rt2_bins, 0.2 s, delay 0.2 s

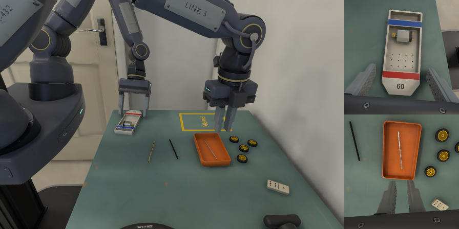R 618 -163 114, 0 0 -100, 98 21 0, 17. L 360 73 19, -9 -49 -87, -98 18 0, 82. Camera 452 -576 390, 7 86 -50, 100 -6 4

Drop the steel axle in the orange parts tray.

0 128 128 128 128 128 128 216 129 135 164 128 128 128 65
